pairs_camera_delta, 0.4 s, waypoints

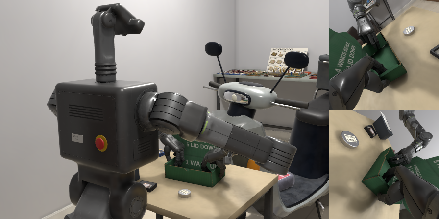R 203 263 1498, 10 83 55, -88 -18 44, 38, tips 15 22 124, 24 78 125, 6 73 125, -10 41 62, -21 39 56. L 43 247 1603, 4 97 22, -87 -7 49, 3, tips 15 -33 124, 25 -51 125, 6 -52 124, -10 -43 56, -22 -41 51. Base. Camera 1407, -4 -97 -22

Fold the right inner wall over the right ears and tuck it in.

R: position x=+4 y=+3 z=-1 rotation rx=-0.7 ry=+1.3 rz=-1.3 grip=-25 thumb thumb_x=+2 thumb_y=+17 thumb_z=-4 index index_x=+0 index_y=-7 index_z=-1 middle middle_x=+0 middle_y=-10 middle_z=-2 ring ring_x=-1 ring_y=+0 ring_z=-1 little little_x=+0 little_y=+1 little_z=-1 | L: position x=+0 y=+2 z=+0 rotation rx=+0.0 ry=-0.1 rz=+0.2 grip=-3 thumb thumb_x=+5 thumb_y=-37 thumb_z=-20 index index_x=-6 index_y=+16 index_z=-8 middle middle_x=-2 middle_y=+16 middle_z=-10 ring ring_x=+0 ring_y=+1 ring_z=+0 little little_x=+0 little_y=+0 little_z=+0 | base forward=+0 left=+0 turn_left=+0.0
